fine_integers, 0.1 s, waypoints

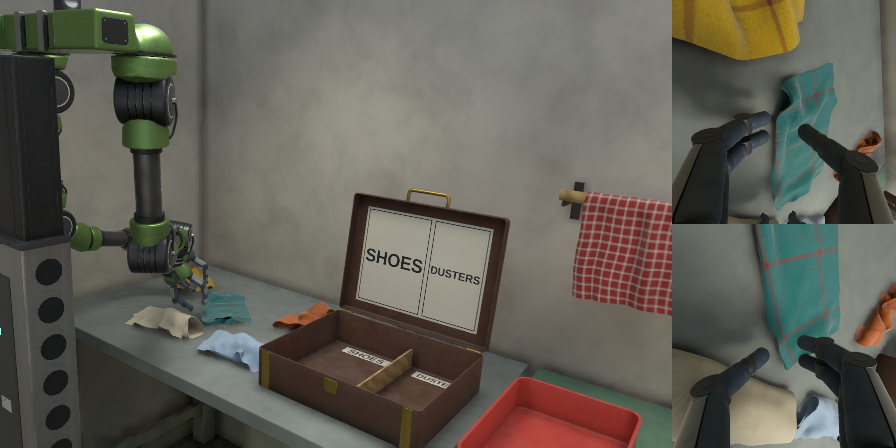R 403 -25 839, 36 -36 -86, 59 -63 51, 31, tips 0 -25 146, 12 23 147, -12 23 146. L 530 107 840, 36 -36 -86, 59 -63 51, 30, tips 0 24 145, 12 -23 146, -12 -23 146. Base. Camera -783 -1377 1532, 80 56 -23, 58 -81 5
40347,-2452,83922,24458,9767,2850,3067,0,-2478,14586,1152,2298,14653,-1152,2300,14643,52998,10693,83962,24497,9754,2802,3012,0,2412,14526,1151,-2288,14637,-1152,-2331,14616,0,0,0

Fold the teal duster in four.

40918,-2205,86539,25901,8449,2849,2979,0,-2432,14513,1152,2322,14654,-1151,2329,14601,51772,11487,86669,25832,8584,3118,3056,0,2385,14520,1151,-2316,14642,-1151,-2423,14589,29,-2,0
